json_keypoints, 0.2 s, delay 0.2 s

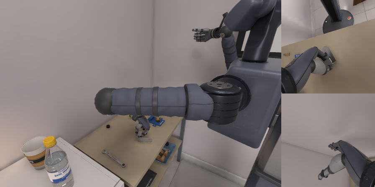R 495 -405 612, 95 30 6, 31 -91 -26, 96, tips 15 -12 123, 21 106 124, 4 106 125, -13 107 122, -28 104 102. L 469 180 38, 37 25 -90, 65 62 44, 1, tips 15 -38 124, 24 -55 125, 7 -54 125, -9 -41 58, -21 -41 53. Base. Camera -45 624 603, 68 -62 -39, -67 -74 -1
{"right": {"points": [381.2, -441.8, 604.0, 477.5, -352.5, 627.0, 513.2, -458.5, 596.4], "thumb": [14.9, -12.0, 123.1], "index": [21.1, 105.6, 124.2], "middle": [3.9, 106.3, 125.3], "ring": [-12.5, 106.7, 121.6], "little": [-28.2, 104.4, 102.2]}, "left": {"points": [425.3, 150.6, 145.9, 476.2, 186.9, 43.0, 462.4, 173.7, 33.7], "thumb": [15.0, -38.4, 124.4], "index": [24.0, -55.0, 125.3], "middle": [6.7, -54.4, 124.9], "ring": [-9.5, -40.7, 58.0], "little": [-21.4, -40.7, 52.9]}, "base": [0.0, 0.0, 0.000]}

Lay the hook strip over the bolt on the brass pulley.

{"right": {"points": [381.2, -442.0, 603.9, 477.4, -352.7, 627.0, 513.2, -458.7, 596.4]}, "left": {"points": [425.0, 149.5, 162.8, 475.6, 185.5, 59.7, 462.6, 173.1, 50.9], "thumb": [16.2, -50.7, 120.7], "index": [22.7, -50.0, 123.6], "middle": [6.1, -49.3, 122.6], "ring": [-10.5, -41.7, 56.0], "little": [-21.4, -41.7, 50.9]}}
